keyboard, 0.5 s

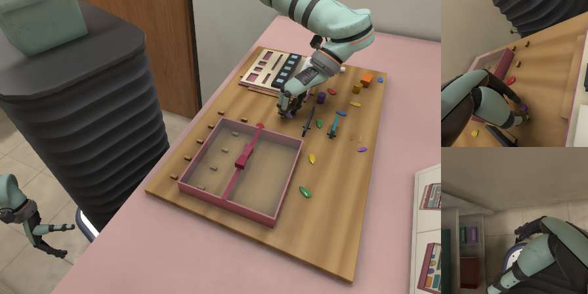R -427 704 311, 88 47 -3, -44 80 -41, 81, tips 13 -10 103, 18 89 104, 3 90 105. L 148 426 492, -6 100 -3, 87 7 48, 8, tips 13 -25 105, 13 -54 105, 6 -37 62. Base. Camera 1255, -2 74 67, 100 2 0

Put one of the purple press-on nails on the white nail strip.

L> x7 thumb 0 -7 0 index 1 7 0
